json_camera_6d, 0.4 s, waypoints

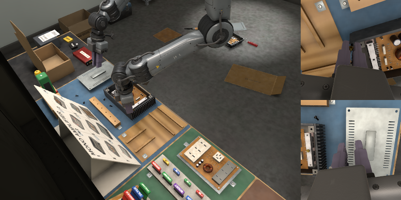R -265 -180 1166, -15 83 53, -80 -42 44, 17. L -92 40 1022, 6 66 75, -22 -72 66, 8. Base. Camera 868, -7 -66 -75
{"right": {"position": [-0.265, -0.180, 1.166], "rotation": [-0.585, 0.361, -0.726, -0.798, -0.417, 0.436], "gripper": 0.017}, "left": {"position": [-0.092, 0.040, 1.022], "rotation": [-0.972, 0.210, -0.102, -0.224, -0.718, 0.658], "gripper": 0.008}, "base": [0.000, 0.000, 0.000]}

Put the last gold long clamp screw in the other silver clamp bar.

{"right": {"position": [-0.265, -0.180, 1.166], "rotation": [-0.585, 0.361, -0.726, -0.798, -0.417, 0.436], "gripper": 0.017}, "left": {"position": [-0.056, 0.041, 1.019], "rotation": [-0.953, -0.178, 0.247, 0.296, -0.728, 0.618], "gripper": 0.005}, "base": [0.000, 0.000, 0.000]}
